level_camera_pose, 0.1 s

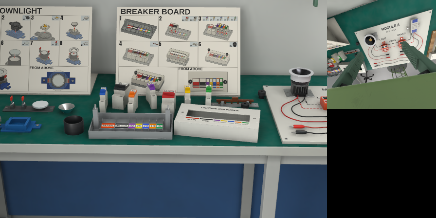R 538 436 1698, 0 100 0, 100 0 -2, 104. Base. Camera 744, 0 43 90, 100 0 0
R634609675500600500600500498104 B500500500

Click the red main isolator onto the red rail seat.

R634609674500600500600500498104 B500522536
